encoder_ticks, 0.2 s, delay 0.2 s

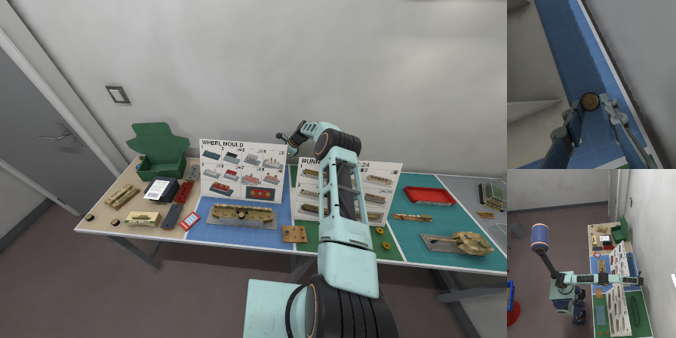R joints 9 73 15 48 14 58 -93, 720 91 57, 7 44 -90, 99 -15 0, 28. Torso joints 408. Base. Head 6 46. Camera 0 143 746, 69 7 -72, 10 -100 0
2147,2883,2219,2596,2205,2706,989,28,408,0,0,2048,2113,2570

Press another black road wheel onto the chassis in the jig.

2178,2785,2224,2611,2200,2795,1004,0,408,0,0,2048,2113,2569
